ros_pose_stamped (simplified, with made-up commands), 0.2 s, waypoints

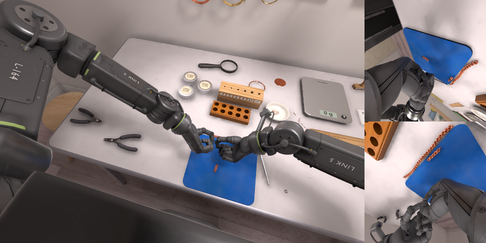R 386 -6 818, -3 99 -14, -9 -14 -99, 0, tips 15 35 89, 16 43 91, 6 37 59, -8 33 52, -17 33 48. L 391 -7 821, 44 -84 -31, 81 23 55, 0, tips 13 -33 90, 16 -43 91, 6 -37 56, -8 -35 50, -18 -34 45. Camera 121 20 1324, 52 15 -84, 28 -96 0
right_pose: {position: {x: 0.3863, y: -0.0062, z: 0.8184}, orientation: {x: -0.754, y: 0.026, z: 0.040, w: 0.656}}
right_gripper: {position: 0.0000}
right_thumb: {thumb_x: 0.0147, thumb_y: 0.0350, thumb_z: 0.0894}
right_index: {index_x: 0.0160, index_y: 0.0434, index_z: 0.0912}
right_middle: {middle_x: 0.0057, middle_y: 0.0369, middle_z: 0.0593}
right_ring: {ring_x: -0.0079, ring_y: 0.0334, ring_z: 0.0525}
right_little: {little_x: -0.0173, little_y: 0.0327, little_z: 0.0478}
left_pose: {position: {x: 0.3906, y: -0.0068, z: 0.8209}, orientation: {x: 0.607, y: 0.534, z: -0.139, w: 0.572}}
left_gripper: {position: 0.0000}
left_thumb: {thumb_x: 0.0134, thumb_y: -0.0331, thumb_z: 0.0901}
left_index: {index_x: 0.0162, index_y: -0.0426, index_z: 0.0914}
left_middle: {middle_x: 0.0058, middle_y: -0.0369, middle_z: 0.0562}
left_ring: {ring_x: -0.0081, ring_y: -0.0349, ring_z: 0.0496}
left_little: {little_x: -0.0182, little_y: -0.0337, little_z: 0.0449}

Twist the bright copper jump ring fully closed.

right_pose: {position: {x: 0.3862, y: -0.0059, z: 0.8185}, orientation: {x: -0.754, y: 0.026, z: 0.040, w: 0.656}}
right_thumb: {thumb_x: 0.0148, thumb_y: 0.0375, thumb_z: 0.0884}
right_index: {index_x: 0.0167, index_y: 0.0398, index_z: 0.0892}
right_middle: {middle_x: 0.0057, middle_y: 0.0369, middle_z: 0.0566}
right_ring: {ring_x: -0.0080, ring_y: 0.0334, ring_z: 0.0511}
right_little: {little_x: -0.0171, little_y: 0.0326, little_z: 0.0463}
left_pose: {position: {x: 0.3907, y: -0.0071, z: 0.8207}, orientation: {x: 0.607, y: 0.534, z: -0.139, w: 0.572}}
left_thumb: {thumb_x: 0.0142, thumb_y: -0.0369, thumb_z: 0.0886}
left_index: {index_x: 0.0169, index_y: -0.0389, index_z: 0.0889}
left_middle: {middle_x: 0.0058, middle_y: -0.0369, middle_z: 0.0560}
left_ring: {ring_x: -0.0082, ring_y: -0.0355, ring_z: 0.0496}
left_little: {little_x: -0.0180, little_y: -0.0338, little_z: 0.0448}
